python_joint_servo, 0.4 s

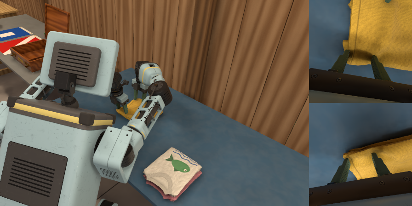R joints 145 16 -111 59 -60 90 -114, 633 -132 30, -16 4 -99, -45 -89 3, 55. L joints 142 5 -95 92 96 -79 60, 507 -74 33, 17 -11 -98, -45 -89 2, 55. Torso joints 230. Base. Camera -501 -548 872, 78 22 -58, 29 -96 3
right.servo_j([2.523, 0.274, -1.940, 1.037, -1.042, 1.575, -1.991])
right.gripper.move(0.055)
left.servo_j([2.485, 0.091, -1.656, 1.598, 1.668, -1.381, 1.042])
left.gripper.move(0.055)
torso.move(0.230)
base.move(0.000, 0.000, 0.000)

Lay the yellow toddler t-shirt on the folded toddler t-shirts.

right.servo_j([2.513, 0.280, -1.942, 1.054, -1.049, 1.560, -1.983])
left.servo_j([2.475, 0.090, -1.662, 1.598, 1.658, -1.374, 1.043])
